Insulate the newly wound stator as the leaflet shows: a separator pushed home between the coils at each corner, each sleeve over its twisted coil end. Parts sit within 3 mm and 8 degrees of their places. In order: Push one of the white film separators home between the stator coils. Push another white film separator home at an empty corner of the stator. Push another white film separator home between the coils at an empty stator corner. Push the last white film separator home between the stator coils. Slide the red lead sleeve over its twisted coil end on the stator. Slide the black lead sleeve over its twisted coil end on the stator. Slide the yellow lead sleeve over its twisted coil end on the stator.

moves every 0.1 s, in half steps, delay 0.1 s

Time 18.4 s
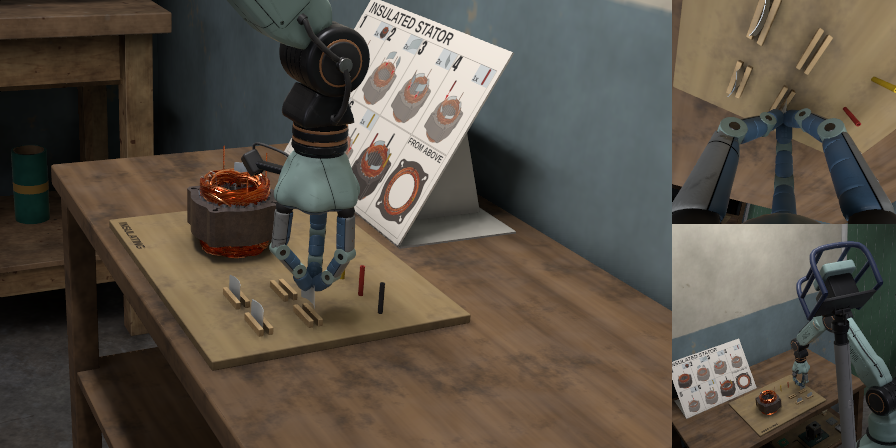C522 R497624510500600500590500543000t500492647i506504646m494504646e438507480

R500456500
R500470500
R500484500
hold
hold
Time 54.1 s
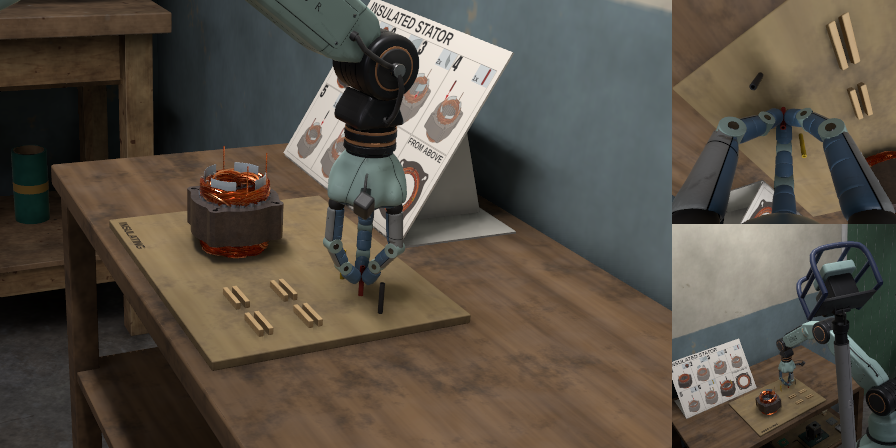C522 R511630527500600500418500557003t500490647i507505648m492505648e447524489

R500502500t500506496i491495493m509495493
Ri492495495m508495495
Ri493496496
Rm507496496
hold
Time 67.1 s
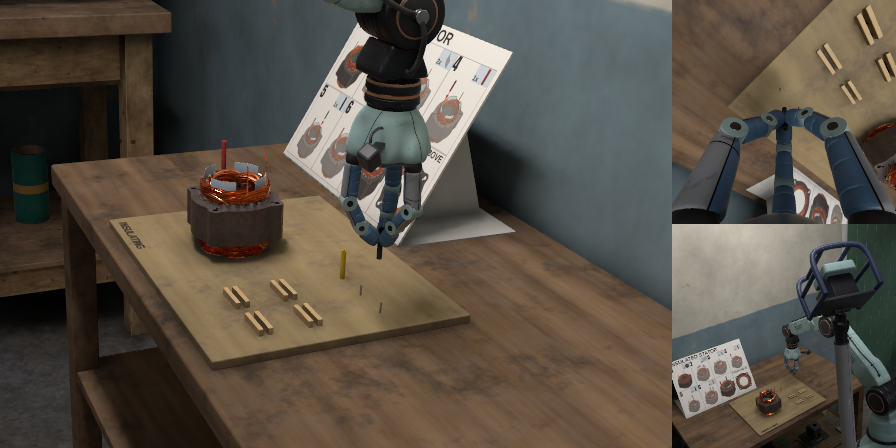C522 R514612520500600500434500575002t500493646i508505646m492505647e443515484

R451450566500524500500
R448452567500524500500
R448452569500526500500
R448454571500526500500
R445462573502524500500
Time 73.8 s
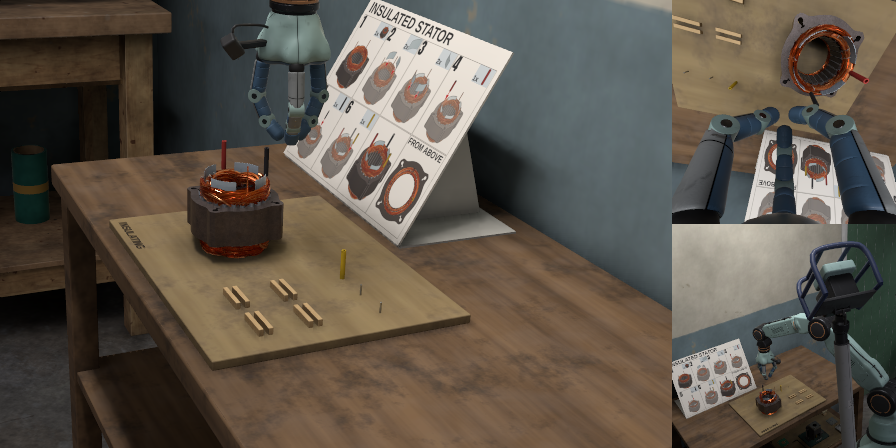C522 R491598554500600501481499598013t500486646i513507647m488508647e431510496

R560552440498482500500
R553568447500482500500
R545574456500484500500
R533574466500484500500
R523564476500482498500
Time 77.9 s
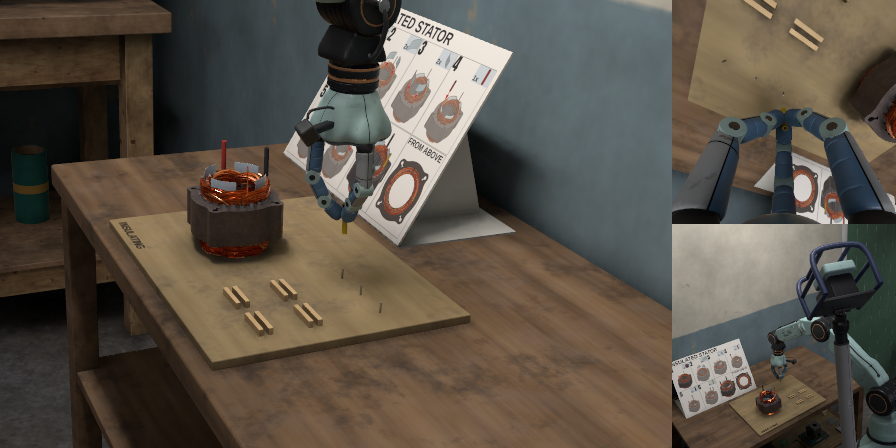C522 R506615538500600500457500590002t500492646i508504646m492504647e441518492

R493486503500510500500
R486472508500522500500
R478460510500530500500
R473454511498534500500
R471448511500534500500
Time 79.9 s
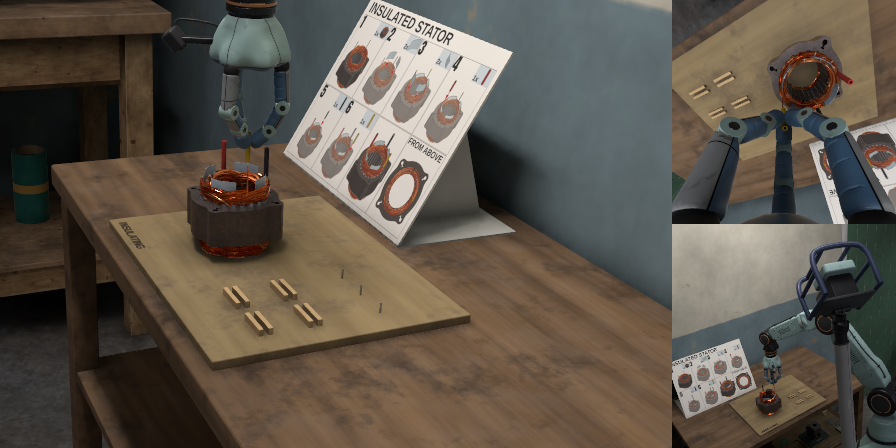C522 R475597551500600500549500587002t500492646i508504646m492504647e422500492

hold
hold
Ri492497496m509496495
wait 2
R500504500
R500508500
R500512500
R500514500
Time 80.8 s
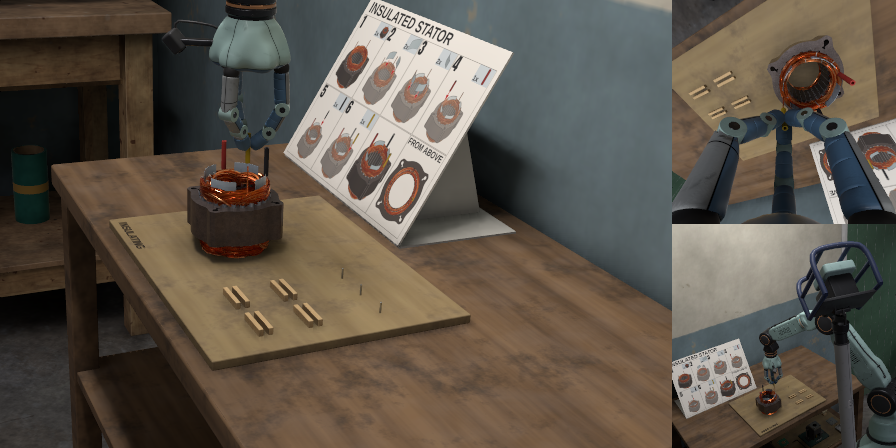C522 R475598551500600500549500587002t500492646i508505646m492505647e422500492

R500510500
hold
hold
R500510500
R500522500
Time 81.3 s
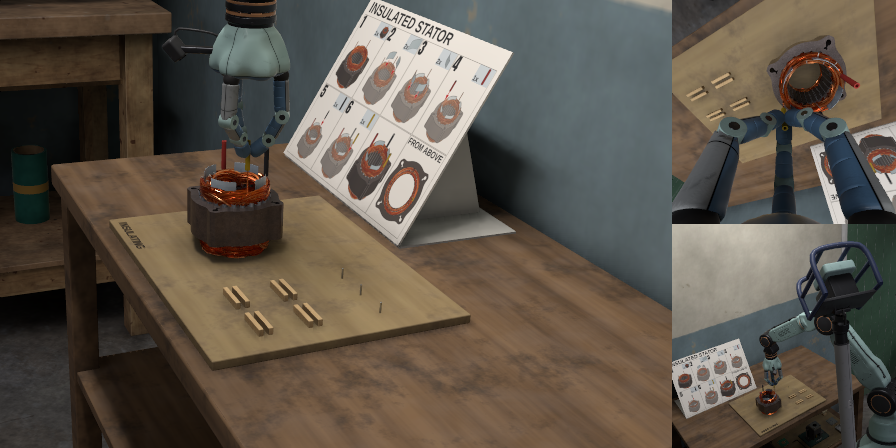C522 R475601551500600500549500587002t500492646i508505646m492505647e423501493

R500528498
R500526498
R500520500
R500512500
R500506500
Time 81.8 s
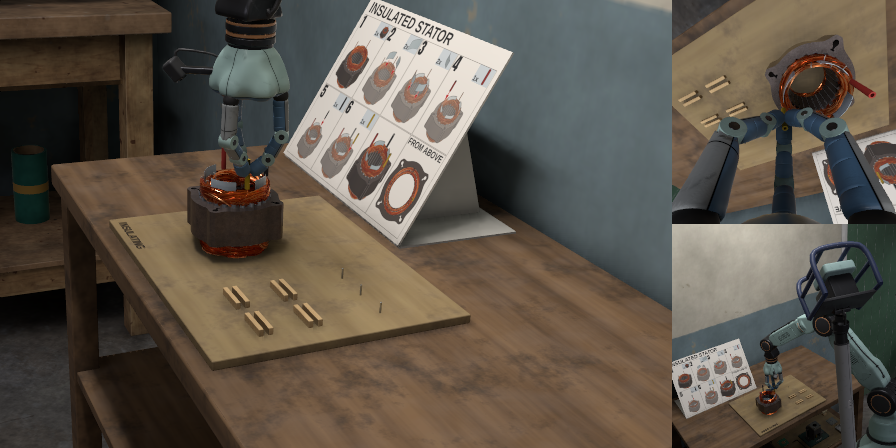C522 R475607550500600500549500587001t500492646i508505646m492505647e424503494

hold
hold
Rt500503499i496498498m505498498
Rt500499500i499500500m501500500
Rt500498500i502501500m498501500
Rt500496500i504502500m496502500
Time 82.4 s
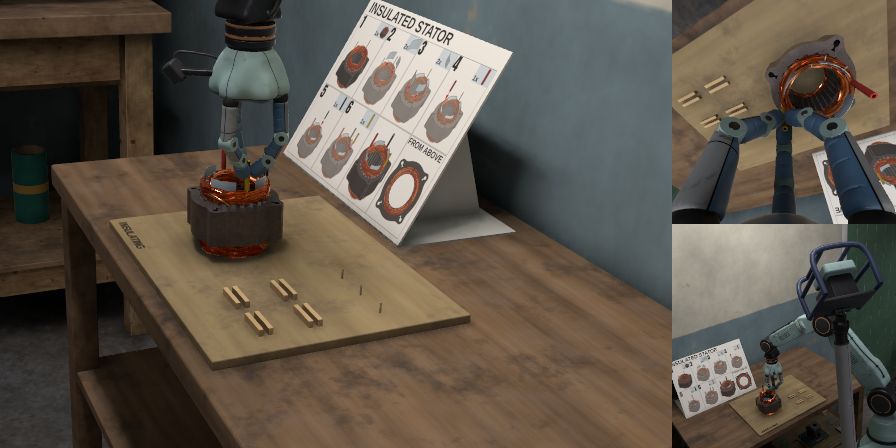C522 R475607550500600500549500587003t500491646i508505647m492505647e425503494

Rt500496500
Ri503502500
hold
Rt500499500
hold
hold
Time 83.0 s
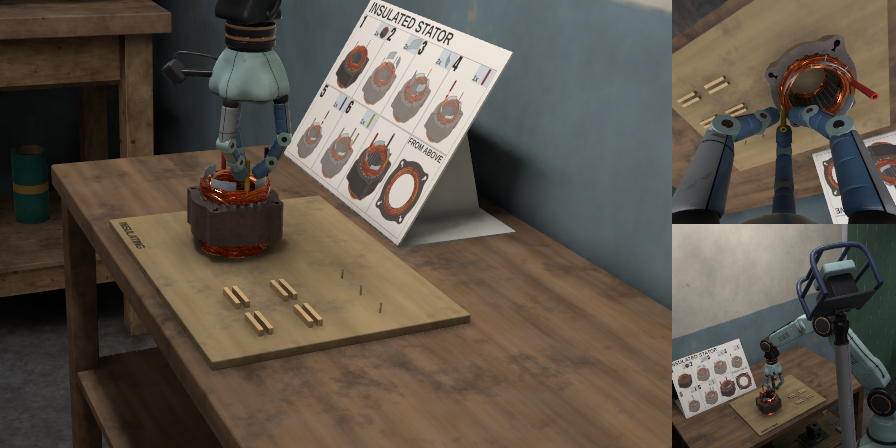C522 R475607550500600500549500587012t500486646i512507647m488507647e425503494

R500484500
R500466500
R493444497
R485428493
R478428490
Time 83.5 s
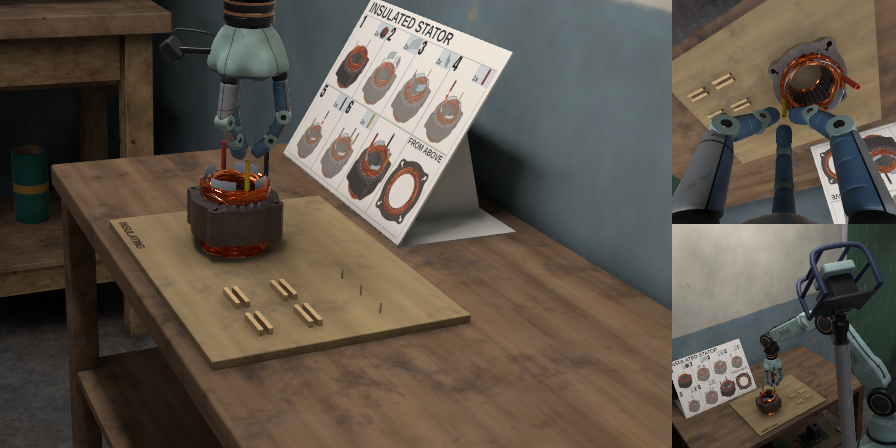C522 R473596550500600500549500587012t500486646i512507647m488507647e421498491

R472440486
R476460489
R483476493
R493488497
hold
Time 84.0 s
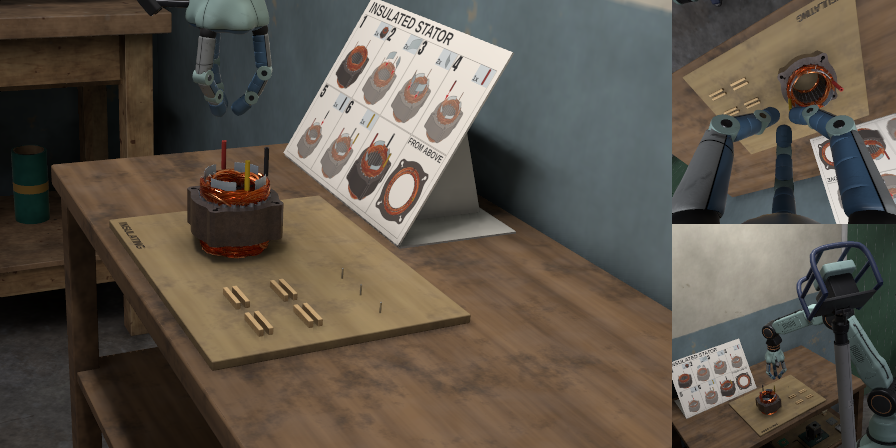C522 R468586547500600500549500587012t500486646i512507647m488507647e415492486

hold
hold
hold
hold
hold
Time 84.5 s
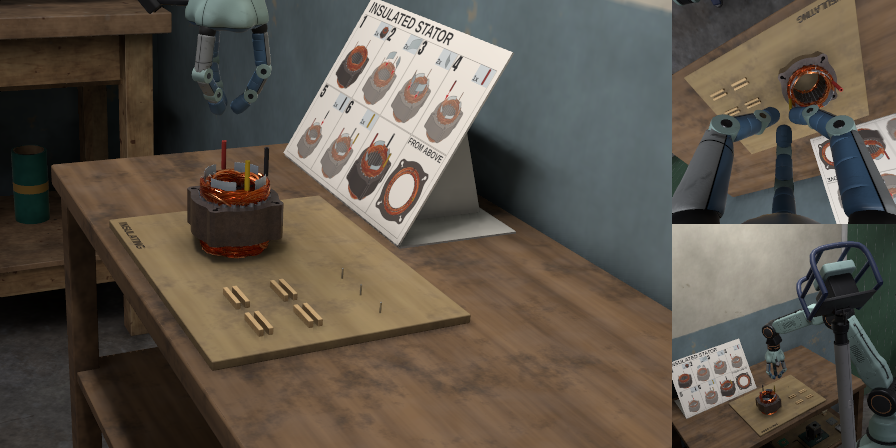C522 R468586547500600500549500587012t500486646i512507647m488507647e416492486

hold
hold
hold
hold
hold
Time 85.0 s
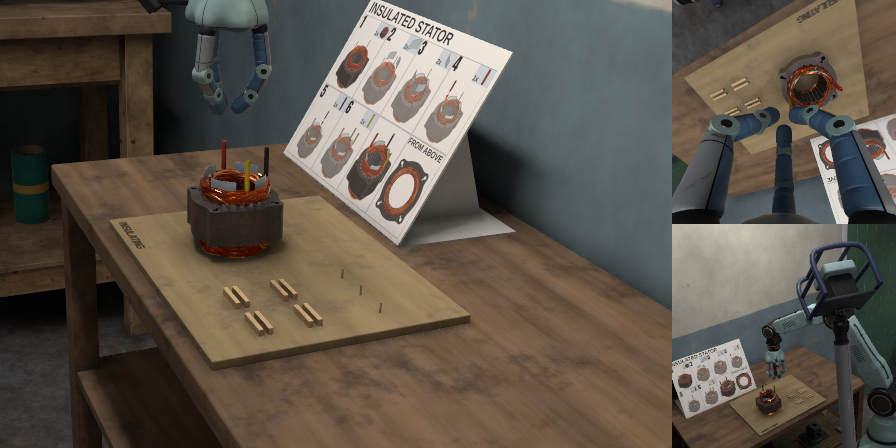C522 R468586547500600500549500587012t500486646i512507647m488507647e416492486

done
